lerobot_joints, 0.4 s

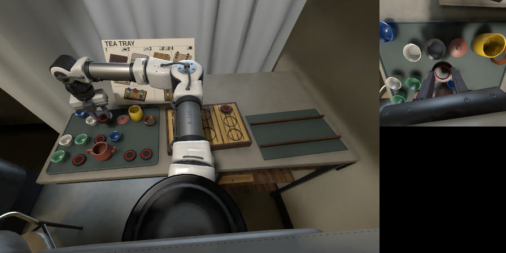R joints 9 93 -89 94 -87 90 -109, 670 337 101, 1 1 -100, 24 -97 0, 37. Torso joints 617. Base. Camera 242 -5 598, 58 -4 -82, -6 -100 0
{"j1.pos": 8.8, "j2.pos": 93.3, "j3.pos": -89.2, "j4.pos": 93.6, "j5.pos": -87.3, "j6.pos": 90.1, "j7.pos": -109.1, "grip.pos": 34, "t1.pos": 616.9, "forward.pos": 0.0, "left.pos": 0.0, "turn_left.pos": 0.0}

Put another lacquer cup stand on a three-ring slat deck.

{"j1.pos": 24.9, "j2.pos": 93.9, "j3.pos": -88.0, "j4.pos": 106.6, "j5.pos": -85.8, "j6.pos": 90.5, "j7.pos": -109.4, "grip.pos": 29, "t1.pos": 616.9, "forward.pos": 0.0, "left.pos": -0.1, "turn_left.pos": 0.0}
